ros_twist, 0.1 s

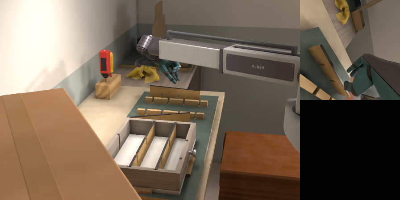R 476 -586 115, -51 21 -83, -33 -94 -4, 23, tips 13 30 122, 21 70 124, 4 65 123, -9 31 78, -18 32 71. Base. Camera 623 1347 745, -2 -94 -35, -100 2 -1

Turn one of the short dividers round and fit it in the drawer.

twist: {linear: {x: 0.000, y: 0.000, z: 0.000}, angular: {x: 0.00, y: 0.00, z: 0.00}}
gripper: {position: 0.022}
thumb: {thumb_x: 0.000, thumb_y: 0.000, thumb_z: 0.000}
index: {index_x: 0.000, index_y: 0.000, index_z: 0.000}
middle: {middle_x: 0.000, middle_y: 0.000, middle_z: 0.000}
ring: {ring_x: 0.000, ring_y: 0.000, ring_z: 0.000}
little: {little_x: 0.000, little_y: 0.000, little_z: 0.000}
cmd_vel: {linear: {x: 0.000, y: 0.000}, angular: {z: 0.00}}
